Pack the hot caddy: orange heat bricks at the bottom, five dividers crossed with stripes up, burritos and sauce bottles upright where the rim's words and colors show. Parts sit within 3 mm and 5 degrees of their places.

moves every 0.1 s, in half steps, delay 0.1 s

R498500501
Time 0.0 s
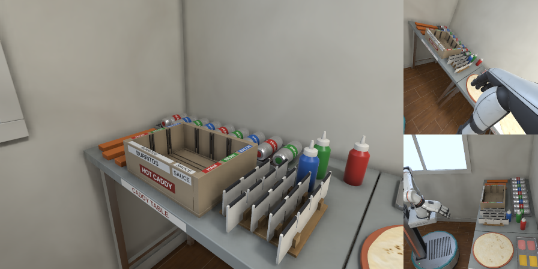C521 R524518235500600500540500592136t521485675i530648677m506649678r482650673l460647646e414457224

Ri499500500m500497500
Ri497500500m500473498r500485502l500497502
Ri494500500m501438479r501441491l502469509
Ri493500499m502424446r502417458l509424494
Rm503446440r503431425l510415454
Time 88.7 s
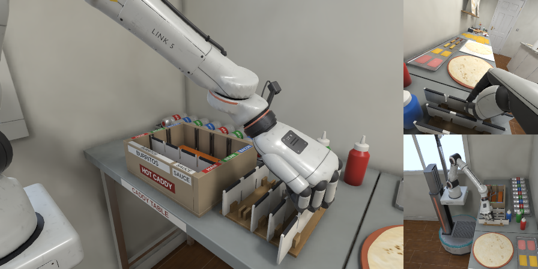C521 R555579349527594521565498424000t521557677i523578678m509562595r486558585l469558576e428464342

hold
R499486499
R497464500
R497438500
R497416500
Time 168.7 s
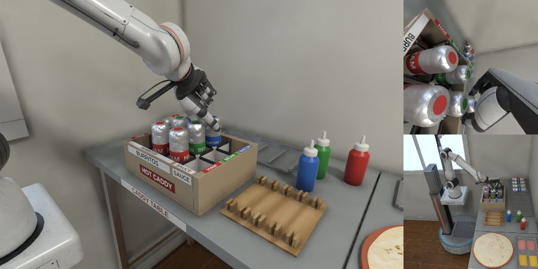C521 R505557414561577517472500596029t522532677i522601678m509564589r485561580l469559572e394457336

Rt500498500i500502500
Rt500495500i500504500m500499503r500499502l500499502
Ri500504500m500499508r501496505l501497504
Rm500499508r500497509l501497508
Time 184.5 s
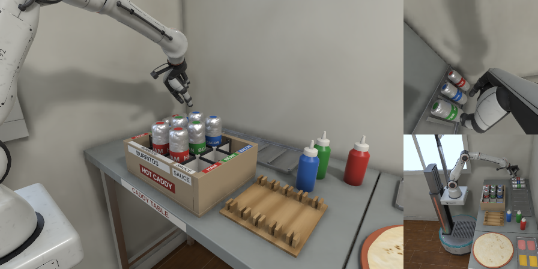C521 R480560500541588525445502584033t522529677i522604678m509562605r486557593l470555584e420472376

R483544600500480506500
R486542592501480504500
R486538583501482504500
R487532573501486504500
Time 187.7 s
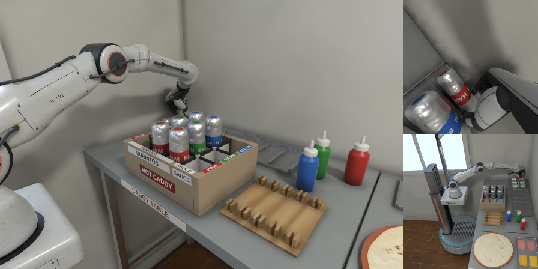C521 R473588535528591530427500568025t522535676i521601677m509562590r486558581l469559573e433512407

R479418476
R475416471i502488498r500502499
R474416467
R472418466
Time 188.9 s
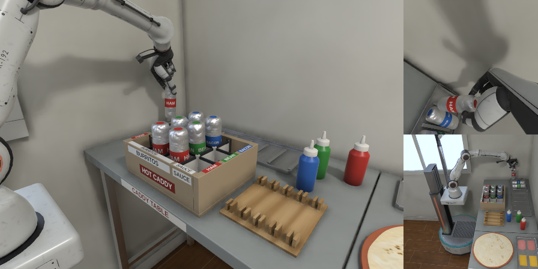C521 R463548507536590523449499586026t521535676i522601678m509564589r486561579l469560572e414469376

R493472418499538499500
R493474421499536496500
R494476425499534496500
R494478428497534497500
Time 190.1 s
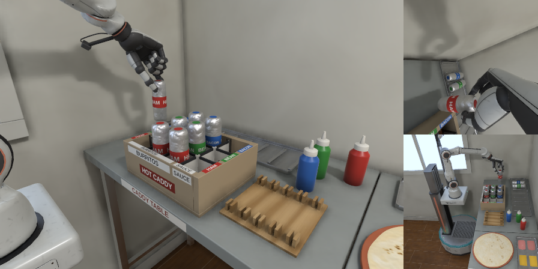C521 R458535456544589489527498596026t521535676i522601678m509564589r486561579l469560572e392457332

R497482419496540499500
R497486419496540499500
R497488417494540497500
R499490418494540497500
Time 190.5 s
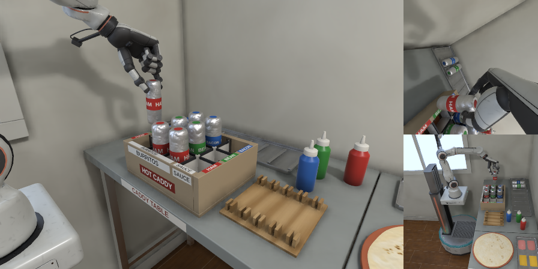C521 R457532437540589476553498585026t521535676i522601678m509564589r486561579l469560572e390458323

R499494418494540497500
R500500425493538498500
R500510442494530500500t502512498
R499514462494520500500
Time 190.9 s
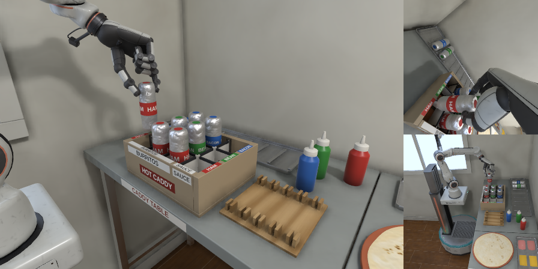C521 R456532419533588465575499566026t521535676i522601678m509564589r486561579l469560572e389459317

R500510480
hold
hold
hold
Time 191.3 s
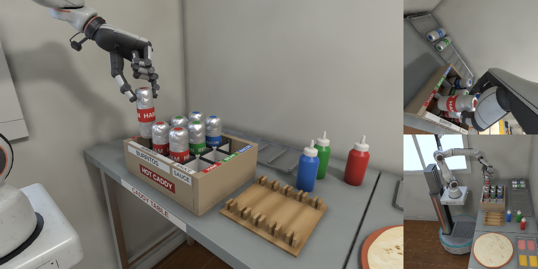C521 R455534414530587460580500560026t522535677i522601678m509564589r486561579l469560572e389459316

hold
hold
R501500501
hold
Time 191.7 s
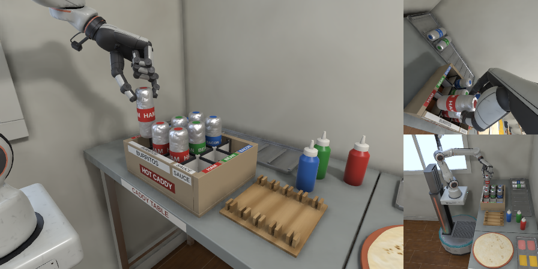C521 R456534414530587460580500560026t523535677i522601678m509564589r486561579l469560572e389459317

hold
hold
R499508493
R499520490
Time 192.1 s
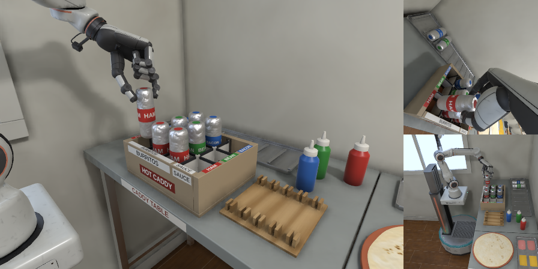C521 R456534414530587460580500560026t523535677i522601678m509564589r486561579l469560572e389459317

R499532493
R500544497
R499560499
R500570497
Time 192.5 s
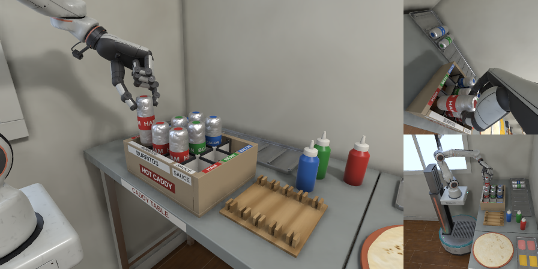C521 R455541413530587460580500559026t523535677i522601678m509564589r486561579l469560572e389459318

R501564499
R500548500
R500524500t500512497
R499510499t500509498i501491498
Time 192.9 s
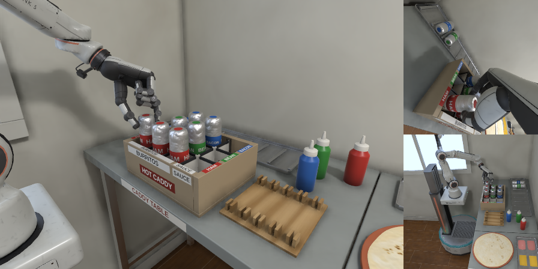C521 R455555413530586459580501559026t523535677i522601678m509564589r486561579l469560572e390458322

R500500503t500503500i500497500
R500500506t500499500i500501500
Rt500499500i500501500
Rt500498500i500502500
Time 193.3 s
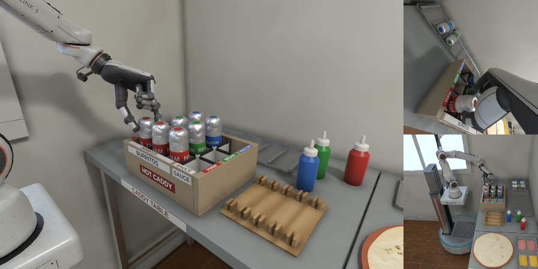C521 R455557414530587460580500560028t522534677i522602678m509564589r486561579l469560572e391458324

Rt500498500i500502500
Rt500494500i500504500m500499502r500499502l500499502
Rt500494500i500504500m500499508r500500505
Rm500497510r500498505l501497507
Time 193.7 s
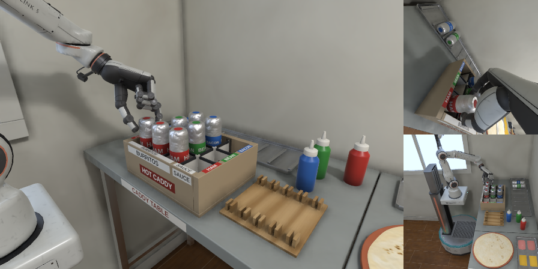C521 R455557414530587460580500560034t522529677i522606678m509563591r486560581l468559573e391458324

R500486500i499500500m500499510r500495506l501499504
R500460500t499499500m500500508r500497506l501498507
R506440509500496500500t499503500i499496500m500501506r500499508l501499507
R514430529501484501500t500505500i501497500m500500503l501499505
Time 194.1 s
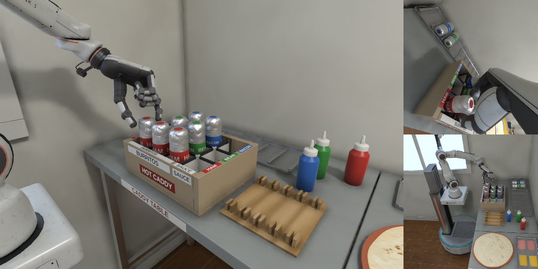C521 R455551414530587460580500560036t522527677i521607678m509562603r486557589l469556580e390458322

R522440548501474501500t500502500i500499500l501500503
R527464560501468501500t500503500i500497500
R531488564501464501500t500499500i500499500
R533502566503462500500i500499500
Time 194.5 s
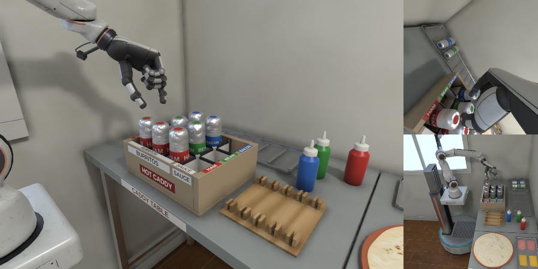C521 R460541426536587467567501575031t521531677i521604678m509561605r486557594l470556585e390458322

R531508564504462501500
R531514564504462501500
R531518564504462501500
R530522566504462501500
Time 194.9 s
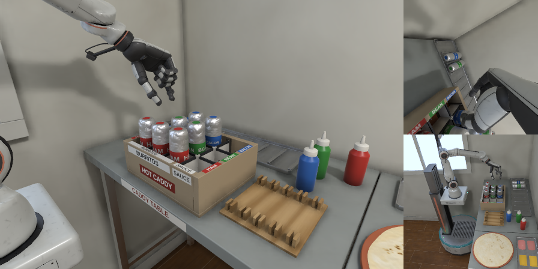C521 R468543441543588478543501590032t521529677i522604678m509561605r486557594l470556585e391457329

R531524564504464501500
R530524560506466503500
R529524553506468503500
R526520547504472501500
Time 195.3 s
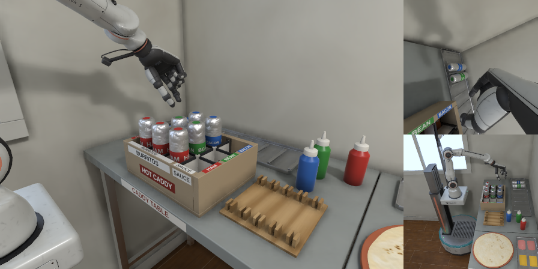C521 R474548455545589490518501598032t521529677i522604678m509561605r486557594l470556585e396457340

R523520541504476501500
R521520539503476503500
R519520537501478501500
R519520540501478501500
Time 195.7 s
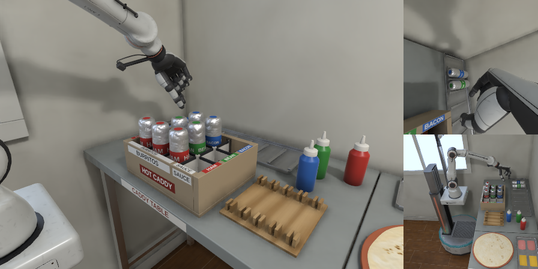C521 R479552465545589499500501600032t521529677i522604678m509561605r486557594l470556585e402458349

R521522541503476503500
R523524544503474503500
R526528550503472503500
R529532556501468501500
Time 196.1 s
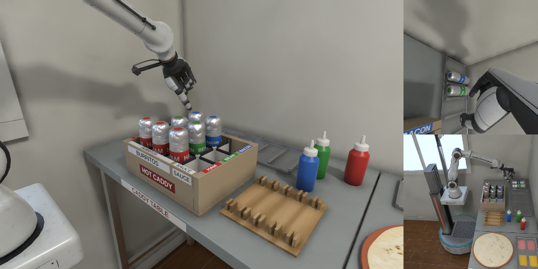C521 R484557475544590507482501598032t521529677i522604678m509561605r486557594l470556585e409461358

R530536560501464501500
R533538563503464503500
R534538567501464504500
R534540567501462504500
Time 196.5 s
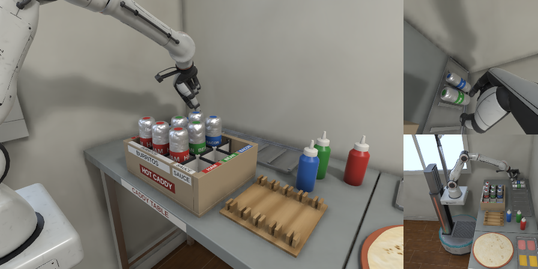C521 R491564490539590518458501591032t521529677i522604678m509561605r486557594l470556585e421470371

R533540566500462503500
R532538561501466501500
R529536556501470501500
R522530543501476501500
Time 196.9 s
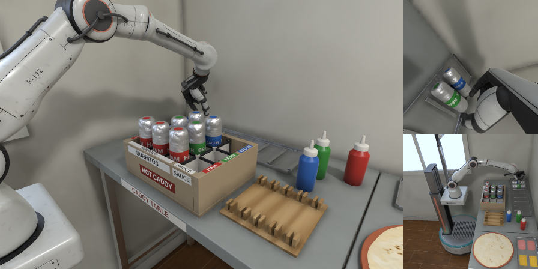C521 R498573504532591526435501576032t521529677i522604678m509561605r486557594l470556585e436487386

R517520529501482501500
R507508513
hold
hold
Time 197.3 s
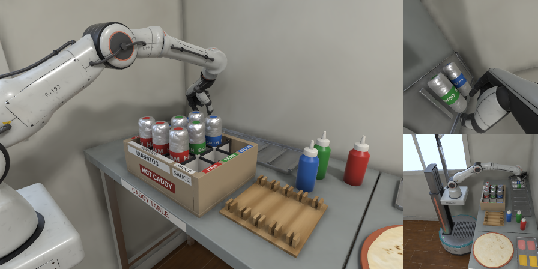C521 R501577510528591529427500569032t521529677i522604678m509561605r486557594l470556585e443502394

hold
hold
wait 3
R499520499500498500500
R499544499500496500500
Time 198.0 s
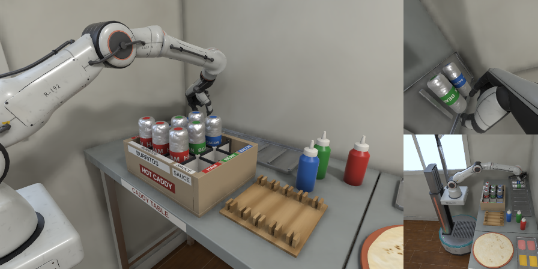C521 R501577510528591530427500569032t521529677i522604678m509561605r486557594l470556585e443501394

R499560499
R500552497t500503500i500497500
R499530496t500505500i500499500
R499512496t500505500i500501500
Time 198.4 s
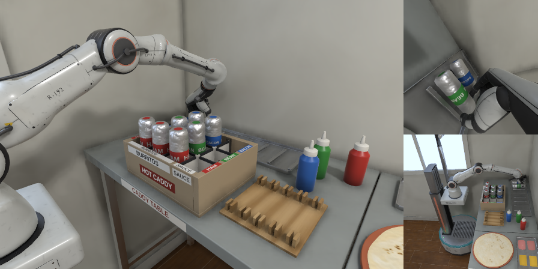C521 R500587510528591530426500567032t521530677i521603678m509561605r486557594l470556585e444505395

Rt500501500i500499500
R499500499t500504499i500493499m500500499r500500499l500500499
Rt501509498i501487498m500500496r500500496l500500496
Rt501513497i501485497m500500495l501500496
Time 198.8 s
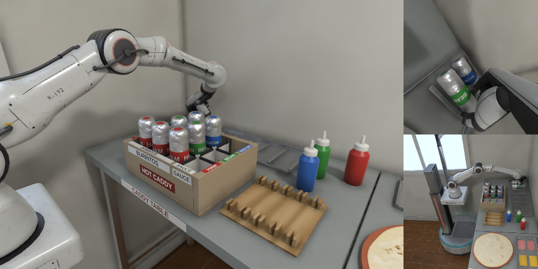C521 R500589510528591530426500567028t521533677i521603678m509561605r486557593l470556585e444505395

R500494497m500500495r500500496l501501496
R497472494t501513498m500500495r500500496l501501496
R493444490i502487498m500500496r500500496
R485424481m500500496r500501496l500501497
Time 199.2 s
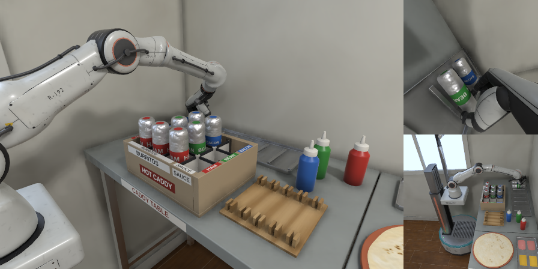C521 R500588510528591530426500567026t522534676i521600678m509561598r486557588l470557579e444504395

R478420474m500500496r500501496l500501497
R476420470m500500496r499501496l500501497
R475420468m500501496r499501496l500501497
R475420468
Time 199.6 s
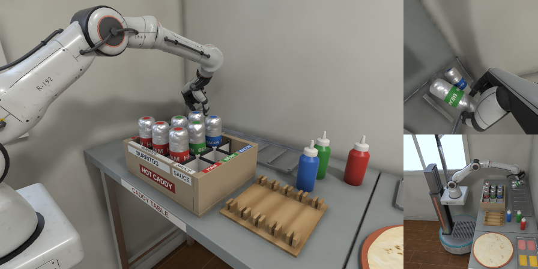C521 R496571506528591531426500567026t522534677i522600678m509562593r486558583l470558575e439493390

R475418468m500502498r500502498l500501498
R475420452499508501500
R474422430500518500500
R477430416501526499500m500500499r499502499
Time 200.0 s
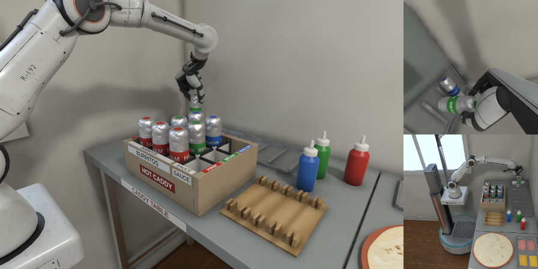C521 R491555498529591530428500569026t522534677i522600678m509564590r486560580l469559573e432481381

R483438411503530497500
R487446406503534497500
R487450404500536497500
R483454402500534497500
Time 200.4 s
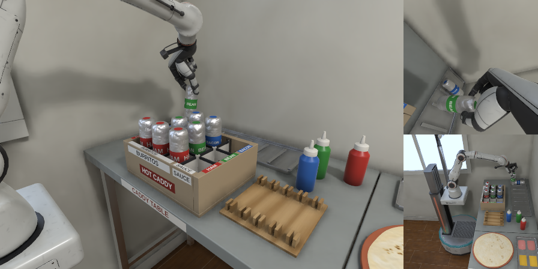C521 R488542479537589525445499583026t522534677i522600678m509564589r485561579l469559572e417465362

R478460402500532497500
R471468401499530496500
R465474400499528496500
R459482400499524496500
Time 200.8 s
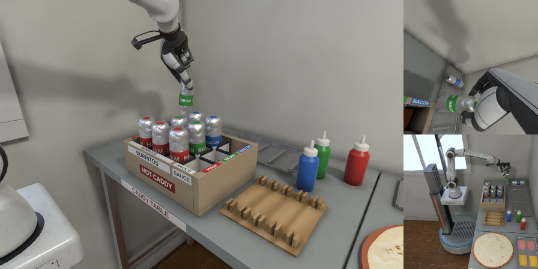C521 R483534458544588517467499594026t522534677i522600678m509564589r485561579l469559572e400458343

R455486402497522497500
R452494407497518497500
R452500413497516497500
R463510430497512500500
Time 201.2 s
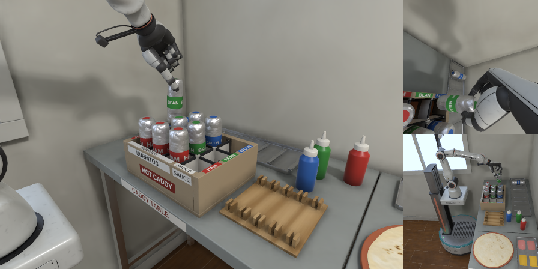C521 R474531437549587510482498598026t522534677i522600678m509564589r485561579l469559572e383458324

R475516452497508500500
R489512477
R497502494496502501500
hold
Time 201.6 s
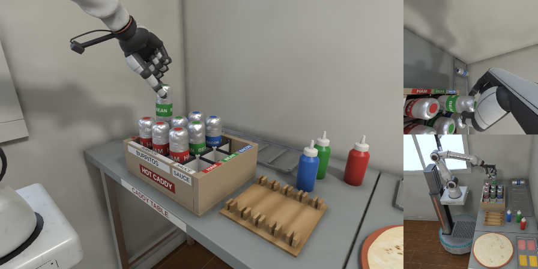C521 R467534426550586507489498599026t522534677i522600678m509564589r485561579l469559572e374462314

hold
hold
hold
R507506499
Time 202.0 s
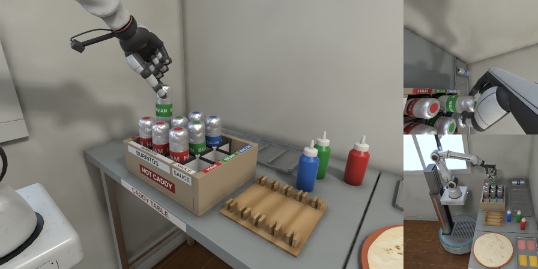C521 R467534426550587506489500599026t522534677i522600678m509564589r485561579l469559572e374462314

R511518497
R510530496
R504540499
R501556499
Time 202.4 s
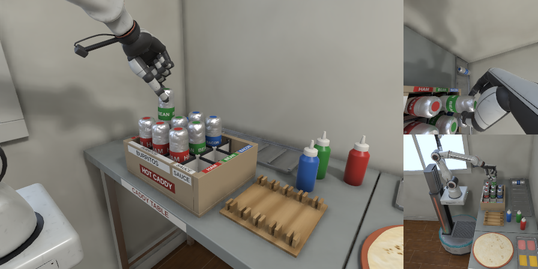C521 R469538426549587505489500599026t522534677i522600678m509564589r485561579l469559572e375461316

R499572499
R499568499
R499554499
R500530497
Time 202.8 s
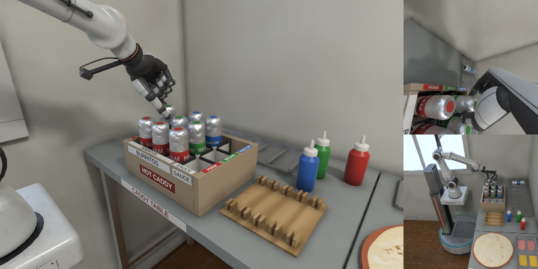C521 R469552426550587505489500599026t522534677i522600678m509564589r485561579l469559572e378460319

R499510499t501509498i501491498
R492500500t500503499i500497499
R484500501t500499500i500501500
Rt500499500i500501500
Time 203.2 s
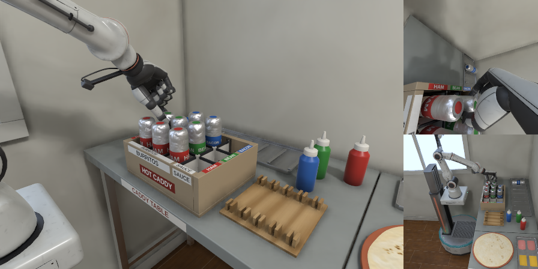C521 R469556426550587505489500599027t522534677i522600678m509564589r485561579l469559572e379459320

Rt500498500i500502500
R499500499t500498500i500502500
Rt500494500i500505500m500499503r500499502l500499502
Ri500505500m500499508l500500504
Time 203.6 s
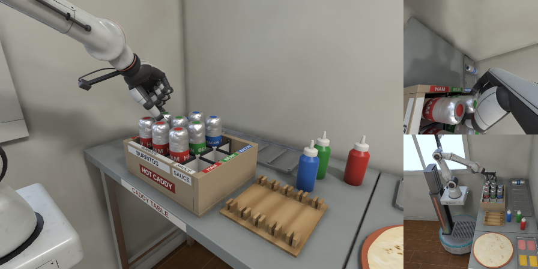C521 R467556426550587505489500599031t522531677i522603678m509564589r485561579l469559572e379460319

Ri500503500m500497510r500497508l501497507
R500486500i499500500m500499510r500498505l501499504
R500460500i500499500m500500508r501496506l501498507
R503442511500498500500t499503500i500496500m500501506r500499508l501499506
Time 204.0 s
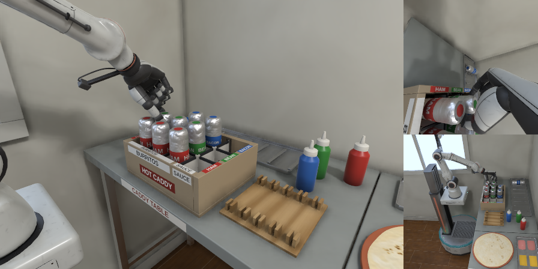C521 R467555426550587505489500599037t522526677i521607678m509561600r486558586l469557579e378460319

R508440534500492500500t500505500m500501502r500500506
R515456561500486503500t500502500i500499500m500500501r500501504
R520484587499482504500t500503500i500497500
R521508599500480503500t500499500i500499500
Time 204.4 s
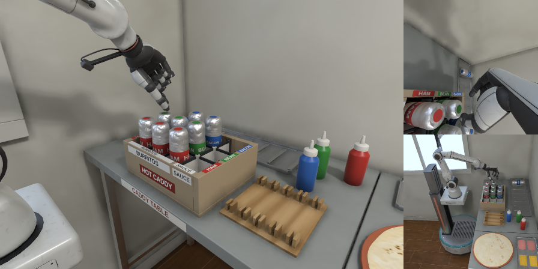C521 R468544433549587508484500599032t522530677i521604678m509562605r486557593l469556584e381459321

R521522602500478503500
R520526601503478503500t500499500
R520530598503478503500
R520532598503478503500
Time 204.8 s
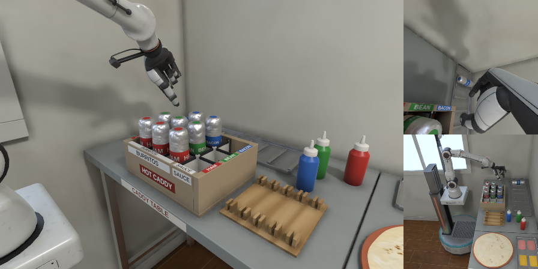C521 R473548456545588514469501595032t522529677i521603678m509561605r486557594l469556585e397457340

R520534598503478503500
R521536597503478503500
R520536595501478501500
R520536595501478501500
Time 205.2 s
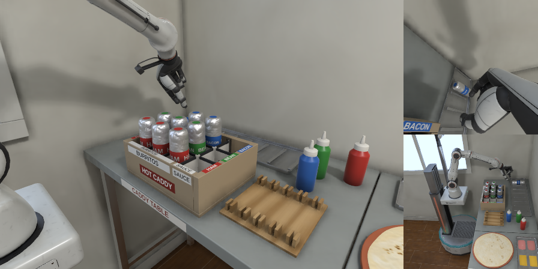C521 R477555477540590520454501589032t521529677i521603678m509561605r486557594l469556585e411462359

R518538596503478503500
R520540595503480503500
R520542595503480503500
R518540591501480501500
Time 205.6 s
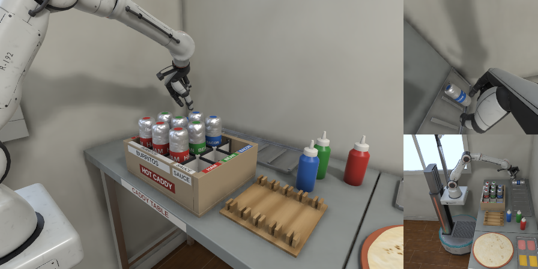C521 R481564499534591524440501580032t521529677i521603678m509561605r486557594l469556585e424475379

R518540585503480500500
R516538577503484500500
R513534562503486500500
R509526544503490500500
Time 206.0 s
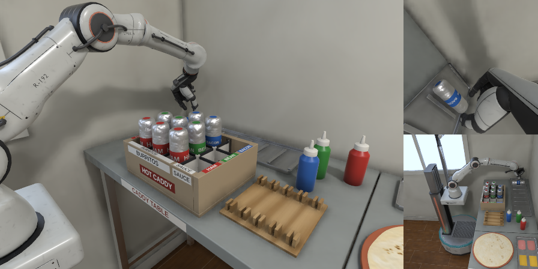C521 R484573518530591528430501571032t521529677i521603678m509561605r486557594l469556585e434495395

R507512521
hold
R501496499503500500500
hold
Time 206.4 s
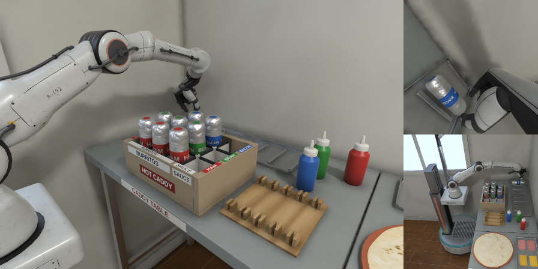C521 R486577524528591529427501568032t521529677i521603678m509561605r486557594l469556585e437505401

hold
R500522494
R500546494
R500558494
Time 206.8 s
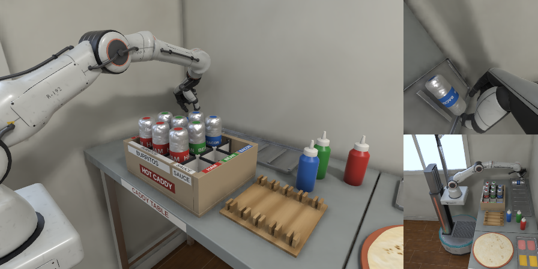C521 R486578524528591530427500568032t521529677i521603678m509561605r486557594l469556585e437505401

R500550497t500503500i500497500
R499530496t500505500i500495500
Rt500505500
R500498497t500502500i500498500
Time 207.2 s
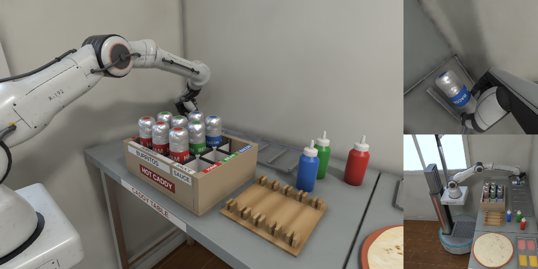C521 R486589524528591530427500568029t521531677i522602678m509561605r486557594l469556585e438507402

Rt501507499i501493499m500500498r500501498l501500498
Rt500512497i501488497m500499495r500500496l501500496
Rt501513497i502486497r500500496
R499494496t501514497i502485497m500500495r500500496l501501496
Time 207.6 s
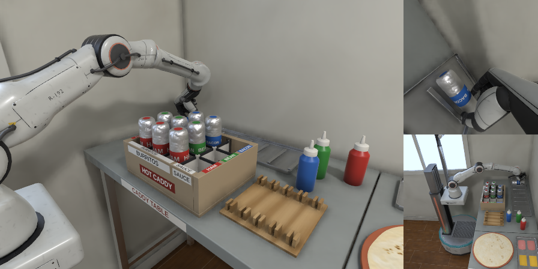C521 R486589524528591530427500568027t522533677i522600678m509561603r486557592l470556583e438507402

R497472494m500500495r500500496l501501496
R493446490i501486497r500500496
R486426483m500500496r500501496l500501497
R481422474m500500496r499501496l500501497
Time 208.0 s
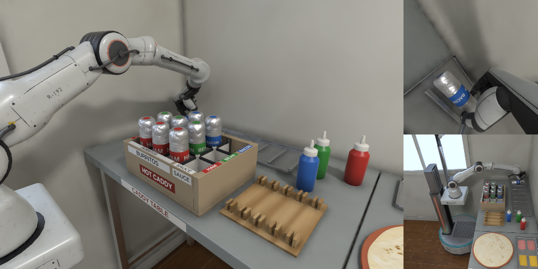C521 R485584523528591530427500568025t522533676i522599678m509561596r486557586l470557578e437504400

R476422470
R474424470m500501497r499501497l500501497
R475424471
R478422469m500502498r500502498l500501498
